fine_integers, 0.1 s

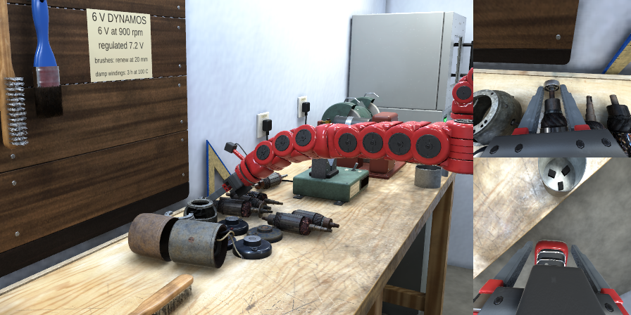R 594 36 81, 0 0 -100, 0 -100 0, 80. L 653 780 27, 46 64 -61, 82 -58 0, 33. Camera -622 1024 433, 95 -25 -21, -25 -97 0
59372,3581,8139,31394,-44,-72,8000,65264,78035,2727,-22291,-11530,-10940,3341

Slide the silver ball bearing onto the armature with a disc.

59349,3580,8126,31404,-42,-56,8000,65123,77838,2367,-22288,-11529,-10931,0
